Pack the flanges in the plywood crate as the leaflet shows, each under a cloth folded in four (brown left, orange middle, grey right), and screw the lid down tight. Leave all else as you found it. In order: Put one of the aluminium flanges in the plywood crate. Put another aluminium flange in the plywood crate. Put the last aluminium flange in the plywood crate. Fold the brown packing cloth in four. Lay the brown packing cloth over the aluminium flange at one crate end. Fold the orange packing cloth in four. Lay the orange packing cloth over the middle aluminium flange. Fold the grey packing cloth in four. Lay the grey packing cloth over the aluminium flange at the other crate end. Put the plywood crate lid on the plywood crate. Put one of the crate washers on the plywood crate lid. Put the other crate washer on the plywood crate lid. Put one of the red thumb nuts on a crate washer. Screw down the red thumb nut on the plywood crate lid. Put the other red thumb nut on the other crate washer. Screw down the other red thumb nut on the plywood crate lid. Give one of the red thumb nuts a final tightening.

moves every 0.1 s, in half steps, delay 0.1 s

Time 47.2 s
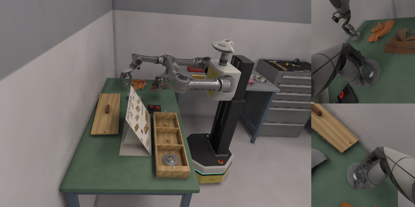C530 R444692669500600500404500472040t513519634i526575635m507575635r489547560e541651722 L524683640500600500595500469040t513482634i526425636m506426636r489454560e555632545

R505460496t500527494 L509476433500488500500t499473494
R509462494t500527494 L510488421500486500500t499473494
R514466490t500527494 L510492417500488500500t499473494
R516470489t500527494 L511494415500488500500t499473494
R520474487t500527494 L512496413501486498500t499473494
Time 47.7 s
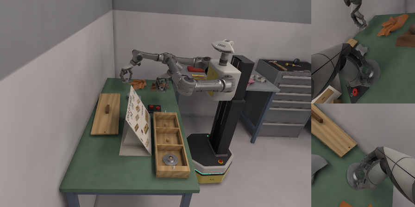C530 R446683667500600500404500472040t513519634i526575635m507575635r489547560e541647722 L525680620499600501598501480040t513482634i526425636m506426636r489454560e563629528

R522478483500498500500t500527494 L511496415498486499500t499473494
R526484481500496500500t500527494 L511494415498486499500t498473494
R530488479500496500500t500527494 L511494415498486499500t498473494m501513495
R534492476t500527494 L510494417500486500500t498473494
R535494475500498500500t500527494 L510494417500486500500t498473494m500513495
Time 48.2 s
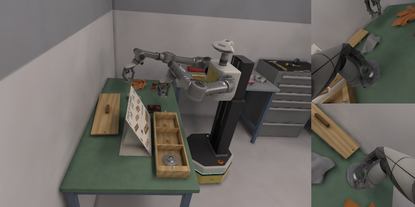C530 R452680661500600500405500470040t513519634i526575635m507575635r489547560e542646725 L528679597500600501600501493040t513482634i526425635m507426636r489454560e577628510

R535496475500496500500t500527494 L511494415498486499500t498473494
R535494475t500527494 L509494414498486499500t498473494
R532494475501496498500t500527494i498487497 L510496417500486500500t498473494
R533496474t500527494 L510494417500486500500t498473494
R535496475498496499500t500527494 L510494417498486499500t498473494
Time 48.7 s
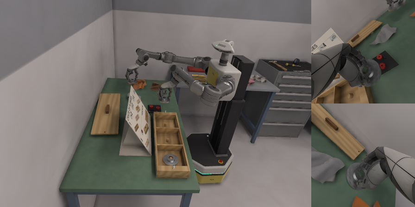C530 R461680654500600501406500467040t513519634i526575635m507575635r489547560e542646726 L530678574500600501600500506040t513482634i526425636m507426636r489454560e595627496

R534494476t500527494 L510494417498486499500t498473494
R534494476500498500500t500527494 L512494418500486500500t498473494
R535496475500496500500t500527494 L510494417500486500500t498473494
R535494475t499527494 L510494417498486499500t497473494
R534496476501498498500t499527494 L510494417498486499500t497473494
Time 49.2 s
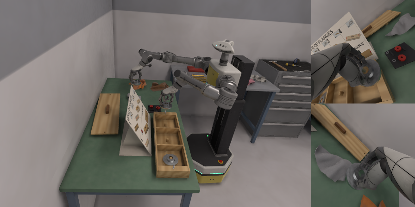C530 R469679647499600500407499464040t513519634i526575635m507575635r489547560e542646727 L532678550500600501598500519040t513482634i526425636m507426636r489454560e613624488

R534496476501496498500t499527494 L510494417500486500500t497473494
R534494476t499527494 L511494419499486502500t497473494
R534494476498496499500t499527494 L511494419499486502500t497473494
R534496476t499527494 L511494419500488500500t497473494
R535496477500496500500t499527494 L510494417500486500500t497473494
